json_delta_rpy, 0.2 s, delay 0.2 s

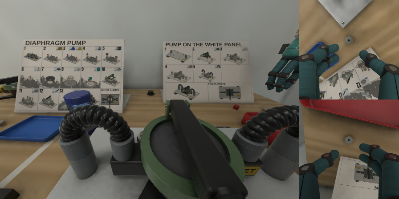R 539 -465 110, 0 -1 -100, -25 97 -1, 40, tips 0 -29 145, 12 28 147, -12 28 147. L 460 488 107, 0 -1 -100, 71 70 -1, 39, tips 0 29 145, 12 -27 147, -12 -28 147. Base. Head 0 25. Camera 200 0 215, 91 0 -42, 0 -100 0

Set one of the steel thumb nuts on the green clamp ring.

{"right": {"position": {"x": -0.3, "y": -0.4, "z": -12.3}, "rotation": {"roll": -0.2, "pitch": 0.3, "yaw": -0.1}}, "left": {"position": {"x": 0.0, "y": 0.0, "z": -11.0}, "grip": 0.32}}
